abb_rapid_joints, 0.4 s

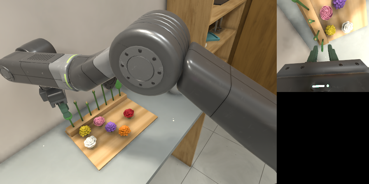R joints -53 70 25 0 85 132, 557 557 124, 0 -1 -100, -98 -20 0, 30. Torso joints 506. Camera 73 385 541, 76 -16 -63, -26 -96 -6
MoveAbsJ [-53.3,70.1,24.9,-0.2,85.1,131.8], vmax, fine, tool0;
g_MoveTo 30.0;
Set_torso [506.1];

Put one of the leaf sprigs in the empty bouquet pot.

MoveAbsJ [-53.3,70.8,26.0,-0.2,83.0,131.7], vmax, fine, tool0;
